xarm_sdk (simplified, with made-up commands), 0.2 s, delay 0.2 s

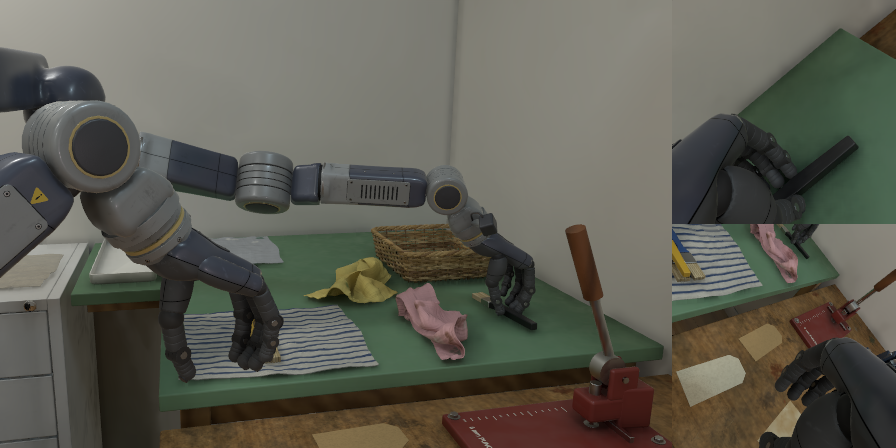R 400 -174 132, 0 0 -100, 71 70 0, 40, tips 15 20 124, 21 75 126, 4 74 125, -13 75 122, -27 77 109. L 776 333 19, 3 1 -100, -96 -29 -4, 15, tips 16 -31 125, 21 -62 125, 4 -61 126, -12 -61 122, -27 -58 109. Base. Camera 555 -720 385, -7 97 -21, 100 8 2
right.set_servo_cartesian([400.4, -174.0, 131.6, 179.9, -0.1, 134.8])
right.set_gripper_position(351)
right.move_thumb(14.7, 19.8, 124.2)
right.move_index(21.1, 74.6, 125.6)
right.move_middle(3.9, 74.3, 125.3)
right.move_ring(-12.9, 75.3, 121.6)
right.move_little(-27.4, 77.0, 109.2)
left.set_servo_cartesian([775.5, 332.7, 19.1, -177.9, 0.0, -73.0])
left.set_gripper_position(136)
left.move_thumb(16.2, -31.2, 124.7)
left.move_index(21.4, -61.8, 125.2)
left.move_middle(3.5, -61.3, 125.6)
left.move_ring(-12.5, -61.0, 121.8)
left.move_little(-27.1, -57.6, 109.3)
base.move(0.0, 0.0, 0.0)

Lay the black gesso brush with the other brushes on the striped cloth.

right.set_servo_cartesian([400.2, -174.0, 131.7, 179.8, -0.2, 134.8])
right.set_gripper_position(353)
right.move_thumb(14.8, 19.6, 124.2)
right.move_index(21.1, 74.7, 125.6)
right.move_middle(3.9, 74.4, 125.3)
right.move_ring(-12.8, 75.3, 121.6)
right.move_little(-27.3, 77.4, 109.2)
left.set_servo_cartesian([768.6, 329.8, 48.6, -177.9, 0.0, -73.0])
left.set_gripper_position(3)
left.move_thumb(16.6, -46.5, 119.5)
left.move_index(21.0, -54.6, 122.7)
left.move_middle(3.9, -55.6, 123.5)
left.move_ring(-12.3, -59.1, 121.0)
left.move_little(-27.1, -57.6, 109.4)
